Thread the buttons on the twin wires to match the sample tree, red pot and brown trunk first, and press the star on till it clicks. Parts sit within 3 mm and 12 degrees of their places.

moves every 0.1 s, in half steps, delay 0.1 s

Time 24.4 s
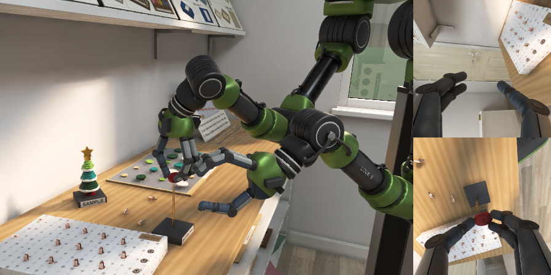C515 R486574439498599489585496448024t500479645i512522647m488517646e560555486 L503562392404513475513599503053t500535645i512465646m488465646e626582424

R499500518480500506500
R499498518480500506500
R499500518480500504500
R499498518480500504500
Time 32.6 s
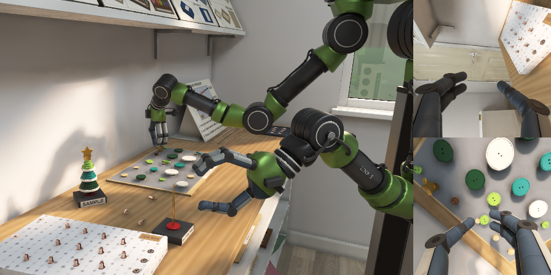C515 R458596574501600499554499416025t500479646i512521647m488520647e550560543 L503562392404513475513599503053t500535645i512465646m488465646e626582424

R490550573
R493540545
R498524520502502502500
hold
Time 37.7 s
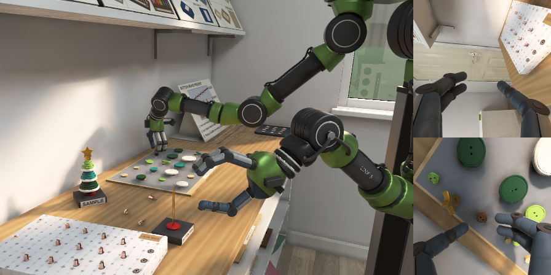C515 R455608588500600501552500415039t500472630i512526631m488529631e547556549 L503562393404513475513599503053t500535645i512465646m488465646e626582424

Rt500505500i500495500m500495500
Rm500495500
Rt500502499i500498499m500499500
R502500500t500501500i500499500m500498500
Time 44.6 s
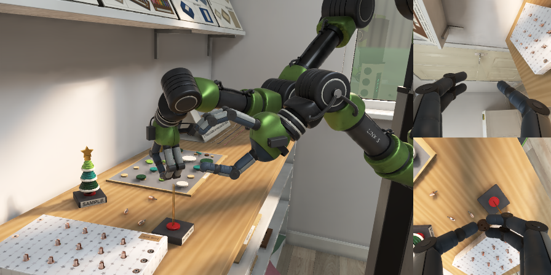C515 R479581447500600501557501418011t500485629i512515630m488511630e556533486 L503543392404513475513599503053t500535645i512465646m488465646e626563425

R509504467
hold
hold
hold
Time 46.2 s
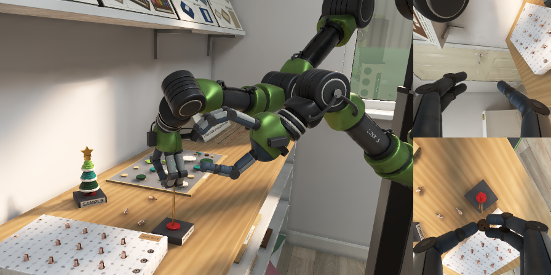C515 R481581439500600500557500418011t500485629i512515630m488511630e556529482 L503543392404513475513599503053t500535645i512465646m488465646e626563425

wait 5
R504498504
R506498506500500502500
R511498507
R513498509
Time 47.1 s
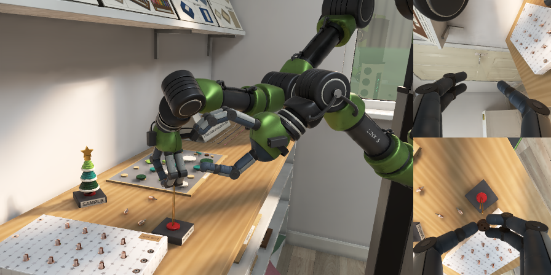C515 R481581439500600500557500418011t500485629i512515630m488511630e556530482 L503543392404513475513599503053t500535645i512465646m488465646e626563425

R515500511
R515500511
R513498511
R513498511i500494496m500499500
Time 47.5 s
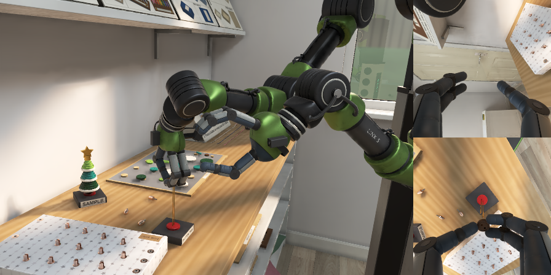C515 R483581441499600500557501418011t500485629i512515630m488511630e558532483 L503543392404513475513599503053t500535645i512465646m488465646e626563425

R513502511
R511506509
R506508506
R504512504
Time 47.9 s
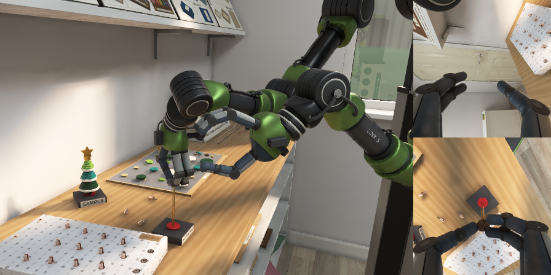C515 R484582442499600500557501418011t500485629i512514629m488511630e559534485 L503543392404513475513599503053t500535645i512465646m488465646e626563424

R502512502
R502514502
R502512502
R502512502
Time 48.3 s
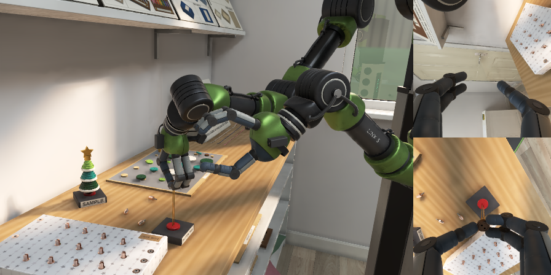C515 R485584442499600500557501418011t500485629i512514629m488511630e560535485 L503543392404513475513599503053t500535645i512465646m488465646e626563424

hold
hold
hold
hold
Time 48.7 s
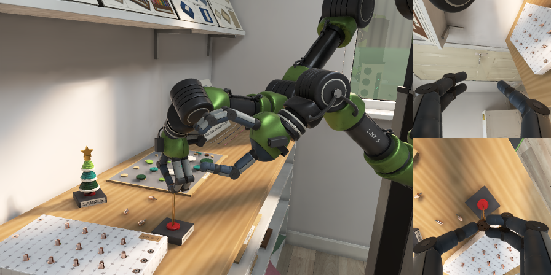C515 R485586442499600500557501418011t500485629i512514629m488511630e560535485 L503543392404513475513599503053t500535645i512465646m488465646e626563424

R502508502
R502520502
R502540502
R502556502
R502568504
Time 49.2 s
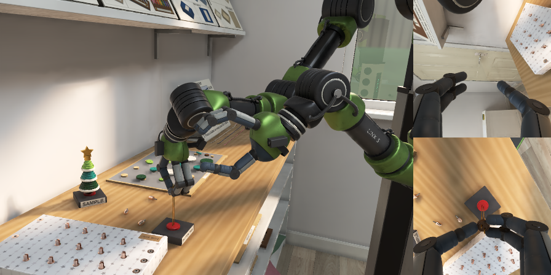C515 R485589442500600500557501418011t500485629i512514629m488511630e560535485 L503543392404513475513599503053t500535645i512465646m488465646e626563424

R502570502
R502560502i500495498m500498499
R502544502
hold
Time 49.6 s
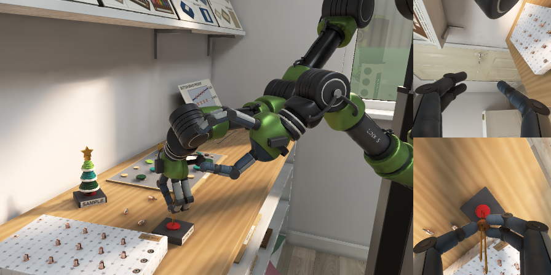C515 R485600442500600501557501418010t500485629i512514629m488511630e559534485 L503543392404513475513599503053t500535645i512465646m488465646e626563424

R502510502t500503499i500496498
Rt500501500i500499500m500499500
Rt500499500i500501500m500501500
Rt500498500i500502500m500503500
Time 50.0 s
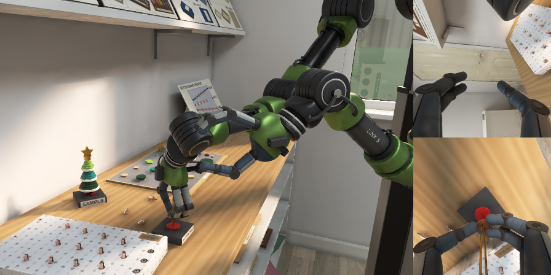C515 R485603442499600500557501418011t500485629i512515630m488511630e559534484 L503543392404513475513599503053t500535645i512465646m488465646e626563424

Rt500497500i500503500m500504500
Rt500496500i500504500m500504500
Rm500503500
Ri500501500m500504500
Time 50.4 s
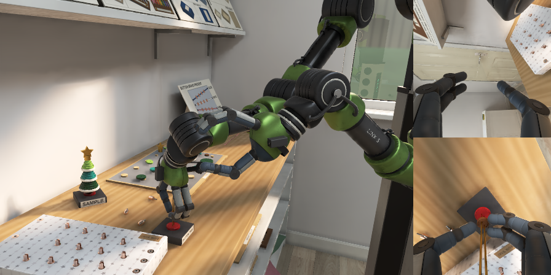C515 R485603442499600500557501418018t500482629i512518630m488515630e559534484 L503543392404513475513599503053t500535645i512465646m488465646e626563424

hold
Rm500503500
hold
hold
R502486502i500501500
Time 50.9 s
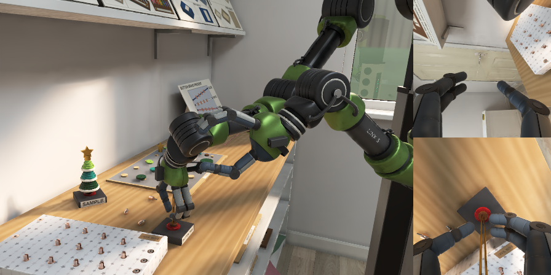C515 R485603442499600500557501418022t500480629i512519630m488519630e559534484 L503543392404513475513599503053t500535645i512465646m488465646e626563424

R502470502
R502442502
R502418502
R502400504
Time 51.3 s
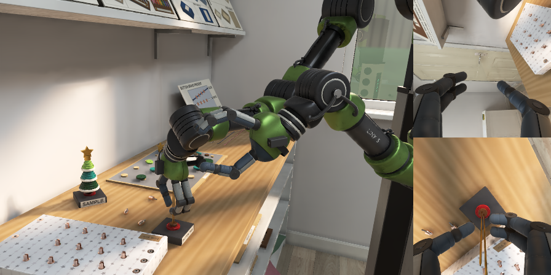C515 R485598442499600500557501418023t500480629i512520630m488519630e560535485 L503543392404513475513599503053t500535645i512465646m488465646e626563424

R502392504
R502396504500502498500
R503410508
R506434530500500498500
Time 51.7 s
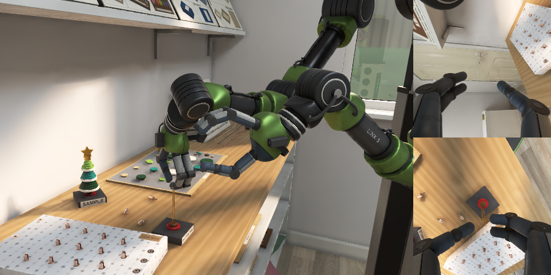C515 R485581442499600500556500417023t500480629i512520630m488519630e560535485 L503543392404513475513599503053t500535645i512465646m488465646e626563425

R510458557
R517484591500498500500
R521502617500498500500
R524518633500496500500i500499500
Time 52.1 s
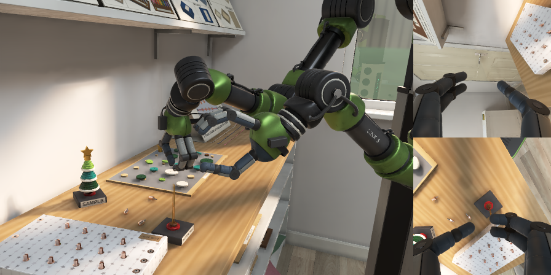C515 R486575452500600500557500418023t500480629i512520630m488519630e561538489 L503543392404513475513599503053t500535645i512465646m488465646e626563424

R525526638
R525530640500496500500
R523530641i500500501
R525532640502496500500t500503499i500499500m500498500
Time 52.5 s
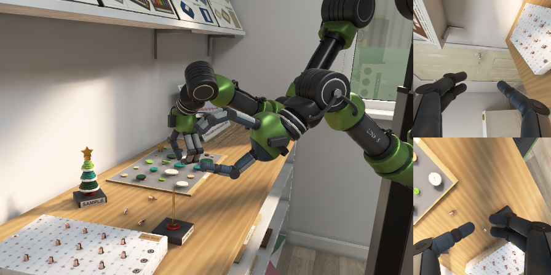C515 R490579474500600499558499419022t500480629i512519630m488519630e568549502 L503543392404513475513599503053t500535645i512465646m488465646e626563425

R525532638t500501500i500501500m500500501
R525532638i500499500m500499500
R525532638502498500500
R525532640500496500500m500499500
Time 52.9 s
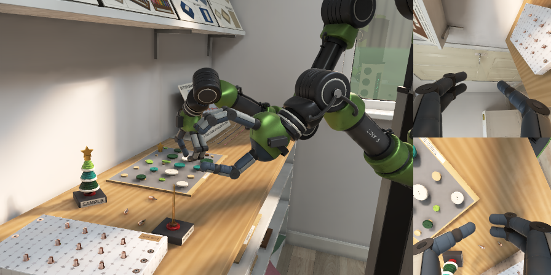C515 R493584496500600500560500420021t500481629i512519630m488519631e577557514 L503543392404513475513599503053t500535645i512465646m488465646e626563424

R525532640
R525532640i500499500m500499500
R525532638502498500500
R525532638502496500500
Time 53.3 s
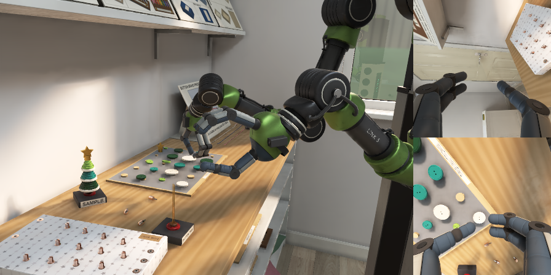C515 R497589519500600499561499421020t500481629i512518630m488518631e586561524 L503543392404513475513599503053t500535645i512465646m488465646e626563424

R525532638
R525532638t500501500m500499500
R525532638502498502500t500501500
R525532638502496502500t500502499i500498499m500498499
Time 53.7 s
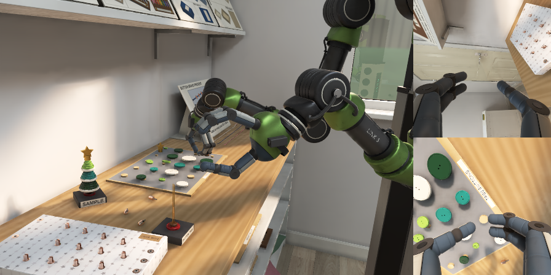C515 R500595541501600499562499422019t500481629i512517630m488517631e593563530 L503543392404513475513599503053t500535645i512465646m488465646e626563424

R525532638t500501500i500499500m500499500
R525532638
R525532638500496500500
R525532637
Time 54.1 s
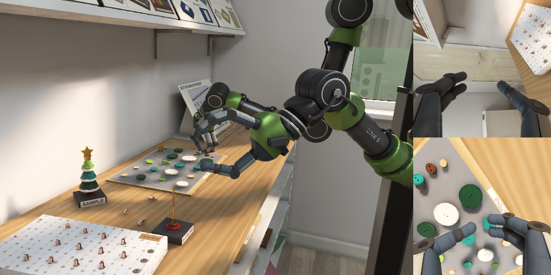C515 R504600563500600499564499423017t500483629i512517630m488516630e597564533 L503543392404513475513599503053t500535645i512465646m488465646e626563424

R523530637
R522530627502498502500
R521526615502498502500
R517520589i500499500
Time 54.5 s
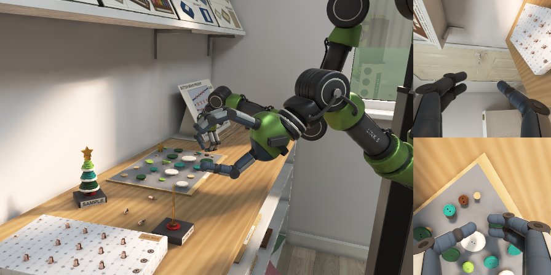C515 R507606585500600499565499424017t500483629i512517630m488516631e596563537 L503543392404513475513599503053t500535645i512465646m488465646e626563424

R513512563
R509506535
hold
hold
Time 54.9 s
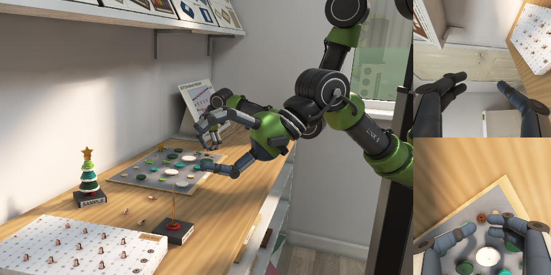C515 R509608595500600499566500425017t500483629i512516630m488516631e595563540 L503543393404513475513599503053t500535645i512465646m488465646e626563424

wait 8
R502500498
hold
hold
R502498498500504500500
R502498498500508500500
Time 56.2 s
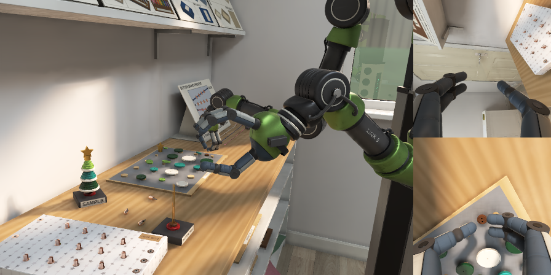C515 R509608595500600500566500424017t500483629i512516630m488516631e595563540 L503543392404513475513599503053t500535645i512465646m488465646e626563424

R500498498500514500500
R500498500500518500500i500501500
R500498500500526500500
R500498500500532500500
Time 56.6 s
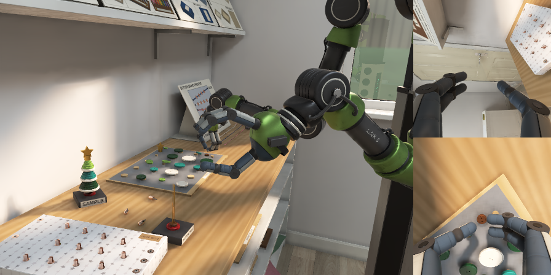C515 R509608595500600500559500420017t500483629i512516630m488516631e594563540 L503543392404513475513599503053t500535645i512465646m488465646e626563424

R502498500500540500500
R500498498502546500500
R500498498502550500500
R500498498500550500500
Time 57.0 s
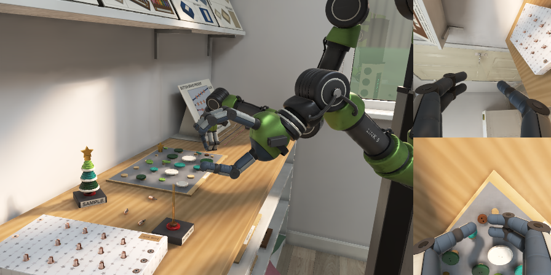C515 R508608595500600500540500408017t500483629i512517630m488516631e592562540 L503543392404513475513599503053t500535645i512465646m488465646e626563424

R500498500500550500500
R500498498500550500500t500499500m500501500
R500500498500552500500
R502500498500552500500
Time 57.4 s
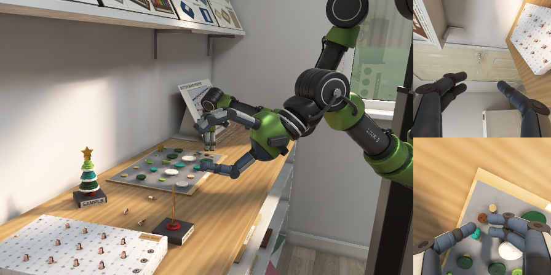C515 R508608595500600500513500401017t500482629i512517630m488517631e589562541 L503543392404513475513599503053t500535645i512465646m488465646e626563424

R500500500500550500500
R500498500502550500500i500501500
R500500498500546498500
R500500498500544500500
